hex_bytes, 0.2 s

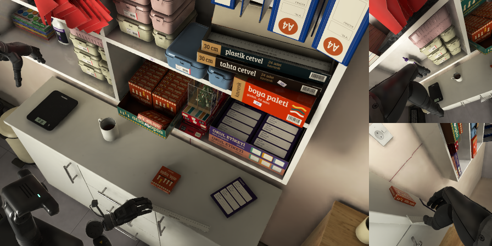R -159 1424 609, 72 60 35, 54 -80 27, 26, tips 15 26 124, 21 67 126, 4 67 125, -12 68 122, -28 70 109. L -505 863 835, 0 100 0, -42 0 -91, 96, tips 15 12 123, 21 -106 124, 4 -106 125, -13 -107 122, -28 -104 102. Camera 1470, 0 81 59, 100 0 0

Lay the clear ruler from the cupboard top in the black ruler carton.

82A74B7F4638790844B9E800800800800800800800800800800800800800800800800800800800800800000800800800800800800800800800800800800800800800
